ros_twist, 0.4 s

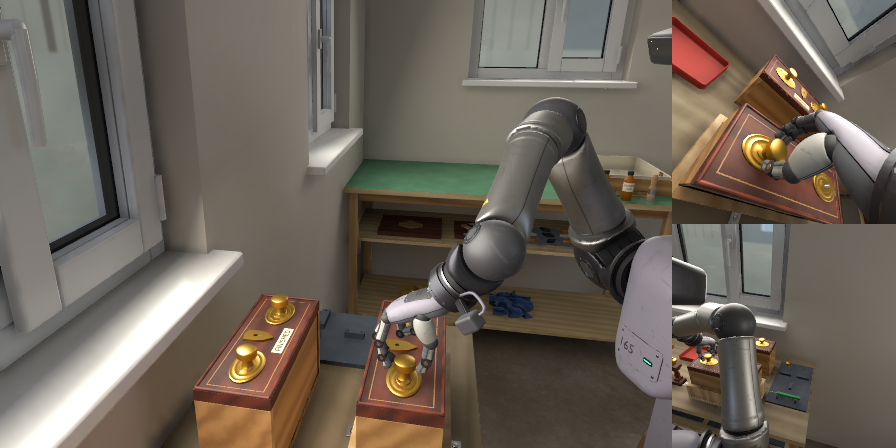R 497 23 201, -1 0 -100, 80 -60 0, 32, tips 13 16 105, 20 61 106, 5 61 105, -9 36 47. Base. Camera 676 578 603, -14 -93 -34, -99 15 0

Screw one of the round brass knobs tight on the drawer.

twist: {linear: {x: -0.002, y: 0.000, z: 0.000}, angular: {x: 0.01, y: -0.01, z: 2.00}}
gripper: {position: 0.036}
thumb: {thumb_x: -0.003, thumb_y: 0.001, thumb_z: 0.000}
index: {index_x: 0.000, index_y: 0.000, index_z: 0.000}
middle: {middle_x: 0.000, middle_y: 0.000, middle_z: 0.000}
ring: {ring_x: 0.001, ring_y: -0.004, ring_z: 0.017}
cmd_vel: {linear: {x: 0.000, y: 0.000}, angular: {z: 0.000}}
